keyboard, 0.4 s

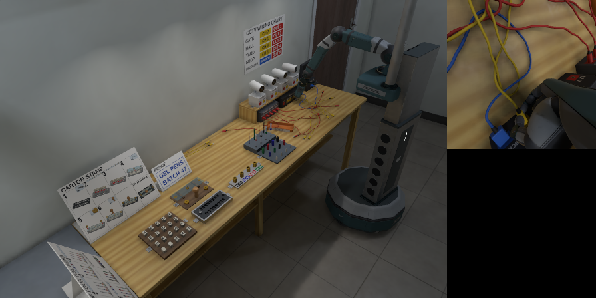R 502 1216 2294, 5 70 72, -56 61 -56, 0, tips 18 35 106, 18 57 109, 6 45 63. Base. Camera 1243, -4 59 81, 100 6 0

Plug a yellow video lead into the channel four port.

> z13 thumb -2 -18 4 index -4 22 5 middle 0 -1 2
